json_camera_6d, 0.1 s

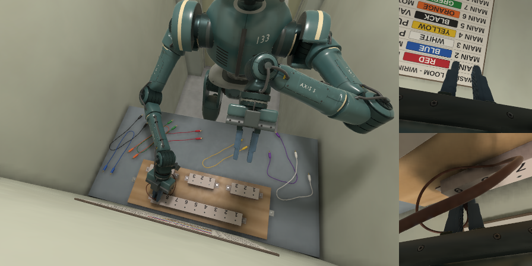R -186 278 824, -27 86 44, 87 41 -26, 10. L 107 56 472, -16 97 17, 97 18 -17, 22. Base. Camera 906, -6 -43 -90
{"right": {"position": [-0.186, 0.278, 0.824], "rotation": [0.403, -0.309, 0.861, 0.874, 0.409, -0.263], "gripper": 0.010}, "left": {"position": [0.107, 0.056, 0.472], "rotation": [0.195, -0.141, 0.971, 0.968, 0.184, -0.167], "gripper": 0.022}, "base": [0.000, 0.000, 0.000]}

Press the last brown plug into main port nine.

{"right": {"position": [-0.186, 0.279, 0.827], "rotation": [0.405, -0.320, 0.857, 0.874, 0.410, -0.260], "gripper": 0.000}, "left": {"position": [0.106, 0.058, 0.471], "rotation": [0.195, -0.143, 0.970, 0.968, 0.184, -0.168], "gripper": 0.022}, "base": [0.000, 0.000, 0.000]}
